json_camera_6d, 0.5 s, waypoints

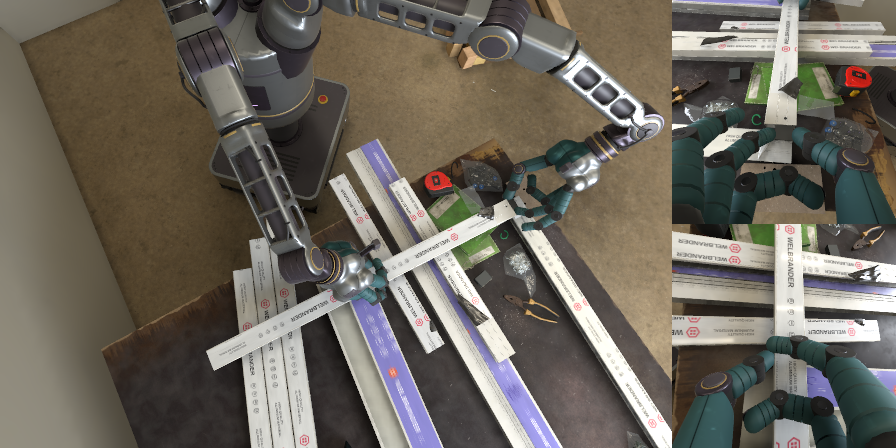R 99 142 1099, 49 17 85, 44 80 -42, 52, tips 0 -30 234, 37 -13 213, 0 50 235, -37 -35 156. L 550 -69 1163, -61 53 59, -51 -83 23, 26, tips 0 29 231, 37 -78 235, 0 -26 236, -37 35 156. Camera 1175, 0 -26 -97
{"right": {"position": [0.099, 0.142, 1.099], "rotation": [0.751, -0.579, -0.319, 0.438, 0.797, -0.416], "gripper": 0.052, "thumb": [0.000, -0.030, 0.234], "index": [0.037, -0.013, 0.213], "middle": [0.000, 0.050, 0.235], "ring": [-0.037, -0.035, 0.156]}, "left": {"position": [0.550, -0.069, 1.163], "rotation": [-0.615, 0.157, -0.773, -0.505, -0.831, 0.233], "gripper": 0.026, "thumb": [0.000, 0.029, 0.231], "index": [0.037, -0.078, 0.235], "middle": [0.000, -0.026, 0.236], "ring": [-0.037, 0.035, 0.156]}}

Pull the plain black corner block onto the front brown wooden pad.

{"right": {"position": [0.095, 0.147, 1.109], "rotation": [0.749, -0.588, -0.305, 0.445, 0.788, -0.425], "gripper": 0.037, "thumb": [0.000, -0.027, 0.234], "index": [0.037, -0.013, 0.213], "middle": [0.000, 0.037, 0.233], "ring": [-0.037, -0.035, 0.156]}, "left": {"position": [0.593, -0.093, 1.165], "rotation": [-0.555, 0.305, -0.774, -0.669, -0.717, 0.197], "gripper": 0.011, "thumb": [0.000, 0.018, 0.228], "index": [0.037, -0.078, 0.235], "middle": [0.000, -0.012, 0.231], "ring": [-0.037, 0.035, 0.156]}}
